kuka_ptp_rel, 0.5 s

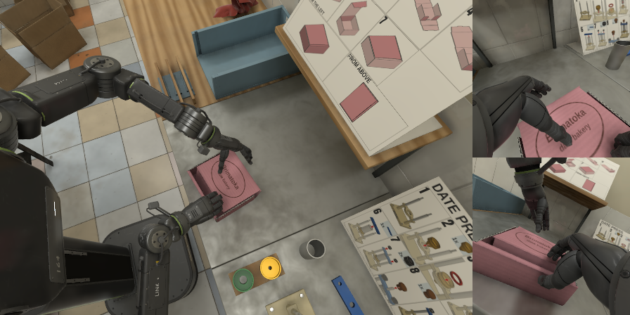R joints 18 26 -64 121 -23 -63 76, 435 23 882, 38 33 -86, 91 6 42, 38, tips 13 14 105, 17 64 105, 4 66 105, -10 63 102, -23 64 91. L joints 53 45 -70 104 47 -49 73, 545 89 911, -6 -51 -86, -100 -2 8, 81, tips 12 10 103, 18 -89 104, 4 -90 105, -10 -90 102, -23 -87 87. Torso joints 758. Base. Camera 464 -192 1641, 12 38 -92, 94 -34 -2

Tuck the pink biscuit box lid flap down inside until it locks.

R: GRIP(31.5)
R: SET_thumb({thumb_x -0.3, thumb_y -1.5, thumb_z 0.4})
R: SET_index({index_x 0.0, index_y -1.2, index_z 0.0})
R: SET_middle({middle_x 0.0, middle_y -2.2, middle_z 0.5})
R: SET_ring({ring_x 0.0, ring_y -3.4, ring_z 0.1})
R: SET_little({little_x 0.4, little_y -3.5, little_z 0.0})
L: PTP_REL {A1 1.52, A2 -7.47, A3 0.17, A4 -11.07, A5 10.06, A6 -8.05, A7 2.80}
